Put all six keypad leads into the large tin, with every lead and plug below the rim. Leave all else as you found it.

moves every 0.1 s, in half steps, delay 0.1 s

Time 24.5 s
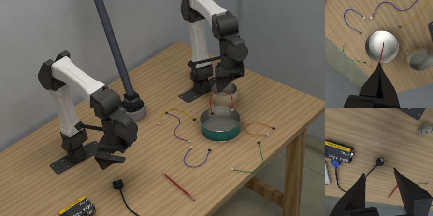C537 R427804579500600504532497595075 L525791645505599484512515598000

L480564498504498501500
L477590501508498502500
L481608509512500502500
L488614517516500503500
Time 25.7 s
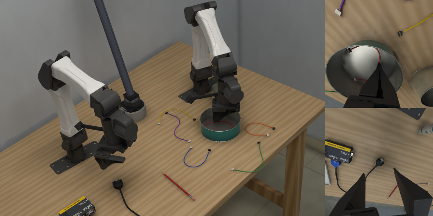C537 R427804579500600504532497595075 L521829649501600500511500599002

hold
hold
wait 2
L499484502
L496466505500502500500
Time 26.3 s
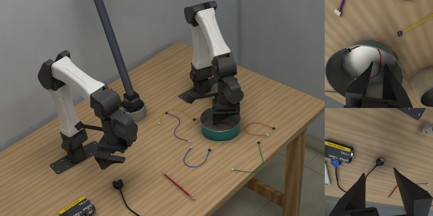C537 R427804579500600504532497595075 L521829650501600500511500599031

L489440507500504500500
L481422515500508500497
L462426528500510500500
L443440543500510500500
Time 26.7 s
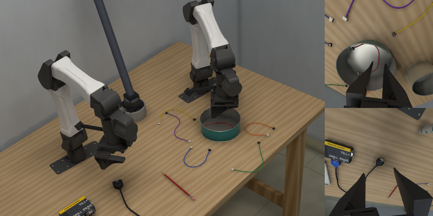C537 R427804579500600504532497595075 L518817651501600500514500599028

L424468558500510500500
L410490569500510500500
L403502573500510500500
L402506575501510498497
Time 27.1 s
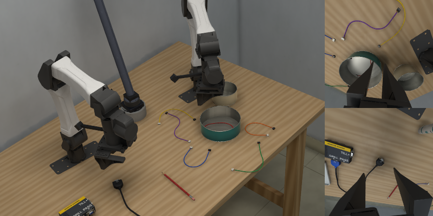C537 R427804579500600504532497595075 L503812662500600500521500598028

L410514569501508498497
L423524562501508498500
L446538546
L469548528
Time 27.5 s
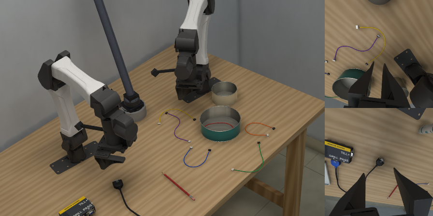C537 R427804579500600504532497595075 L487815674501600499527500596025

L486542512500502500500
L494526505
L499512502
L500506500
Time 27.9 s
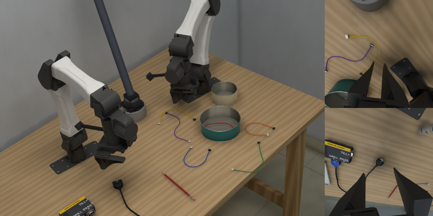C537 R427804579500600504532497595075 L484821677501600500528500596025

hold
hold
L502516501500504500500
L502532501500508500500
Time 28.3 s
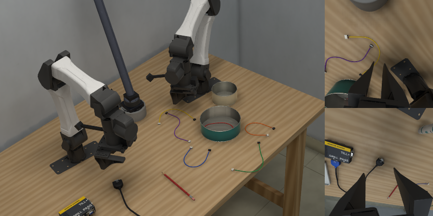C537 R427804579500600504532497595075 L484823677501600500528500596025

L502542501499512502500
L501544498499512502500
L500536500
L500526500
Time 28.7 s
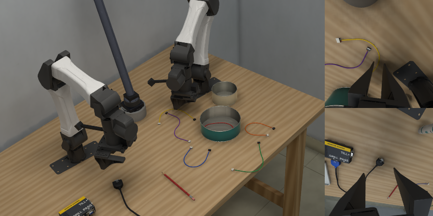C537 R427804579500600504532497595075 L484830677500600499535501594025

L500514500
L498508499502500501475
L498508499
hold
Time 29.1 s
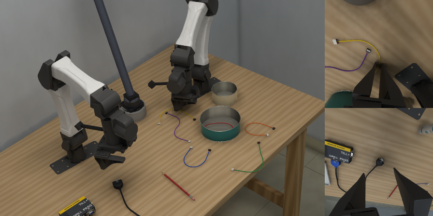C537 R427804579500600504532497595075 L484832677500600500534500594000

L502508501
hold
hold
hold
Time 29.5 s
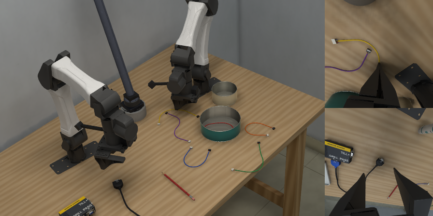C537 R427804579500600504532497595075 L484832677500600500534500594000

hold
L502498501498500499500
L502486499
L507470498496496499500
L511450493492492500500
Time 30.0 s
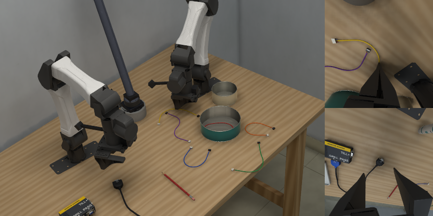C537 R427804579500600504532497595075 L484829677500600499534501594000

L517430486489490501500
L522416482487488500500
L530404476483486501500
L538398472480484502500
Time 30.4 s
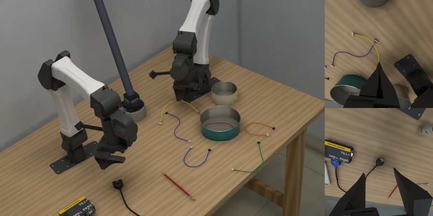C537 R427804579500600504532497595075 L488814673499600490526510596000

L548396466480482502500
L555404464480482502500
L560416460485482502500
L564428453489484501500
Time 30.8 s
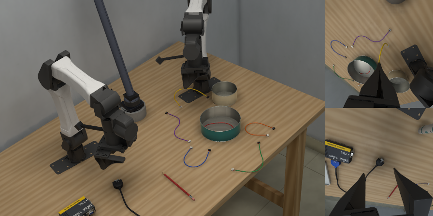C537 R427804579500600504532497595075 L498796666500597478514522596000

L573448445494484500500
L579464440498484499500
L581480439502484499500
L579490438506484500500
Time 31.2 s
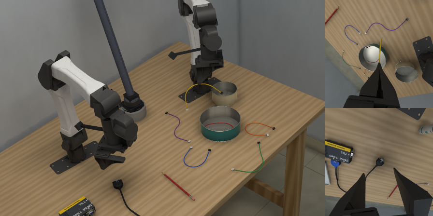C537 R427804579500600504532497595075 L512788655503597476504524597000

L571496446506486500500
L558498455505490497500
L541500468504494499500
L528502477502496499500
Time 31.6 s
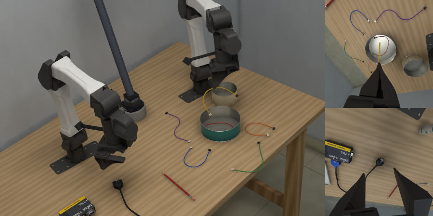C537 R427804579500600504532497595075 L523788646505598480497521598000

L516500488
hold
L501500498500500500500
hold
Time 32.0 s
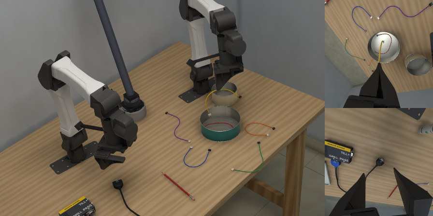C537 R427804579500600504532497595075 L525788645505598480496520598000

hold
hold
hold
hold
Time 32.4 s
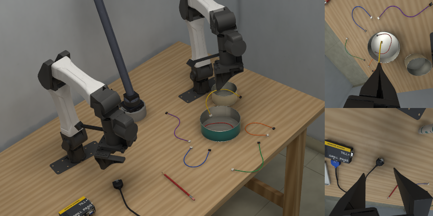C537 R427804579500600504532497595075 L525788645505598480496520598000

hold
L495512496
L487524494
L475544492
L464560489
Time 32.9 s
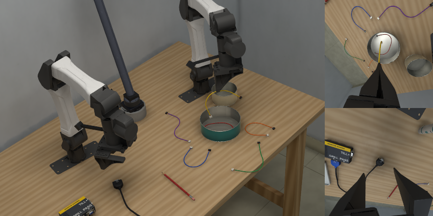C537 R427804579500600504532497595075 L524791644505598480496520598000

L459572490
L461578492502500501500
L470590503510500503500
L485600514517500505500
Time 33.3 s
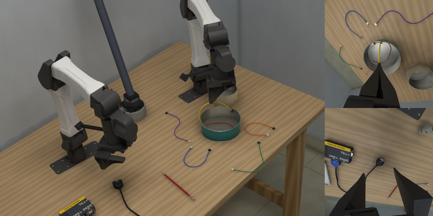C537 R427804579500600504532497595075 L516805642505598481496519598000

L501604523524500505500
L513602525525500506500
L515582521522500504500
L509556513514500502531
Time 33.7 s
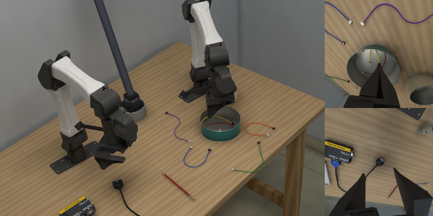C537 R427804579500600504532497595075 L517823646501600496496505600000

L504528507
hold
L502500501502500501500
hold
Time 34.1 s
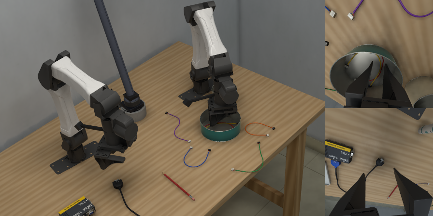C537 R427804579500600504532497595075 L517828647501600500495500600031

hold
hold
hold
L500500500
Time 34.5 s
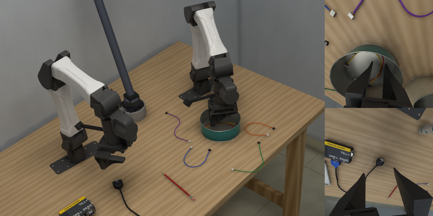C537 R427804579500600504532497595075 L518828647500600500495500600031

hold
hold
L504484499500498500500
L506466500500494500500
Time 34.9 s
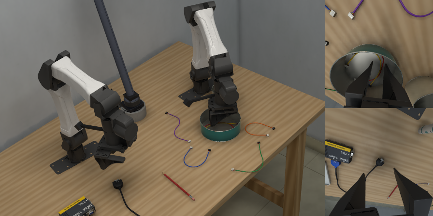C537 R427804579500600504532497595075 L518827647500600500495500600031

L515438498500486500500
L528422498500480500497
L551426497500472500500
L572446497500466500500
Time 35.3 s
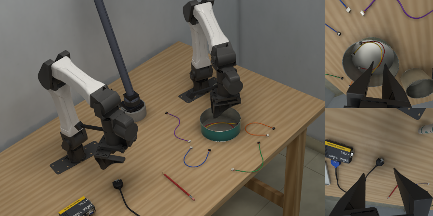C537 R427804579500600504532497595075 L523815647501600500483500599028

L595472497500460500500
L609492498500458500500
L609510498500460500500
L597522498502464501500
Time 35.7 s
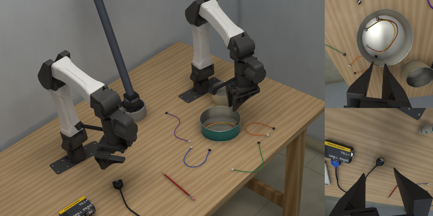C537 R427804579500600504532497595075 L542812646501600500458500591028

L571538499502472501500
L544550499500482500500
L521544498
L509530498
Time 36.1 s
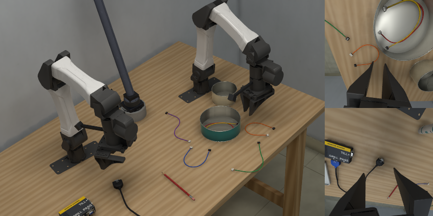C537 R427804579500600504532497595075 L552820646501600501447500585028

hold
hold
hold
L499518502500498500500
L499536502500496500500
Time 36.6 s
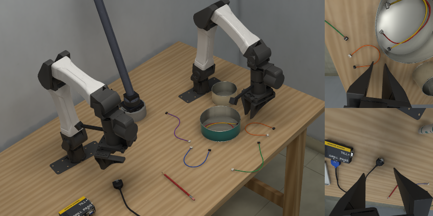C537 R427804579500600504532497595075 L553822646501600501447500585028

L499546502
L500544500500496500500
L500536500
L500528500
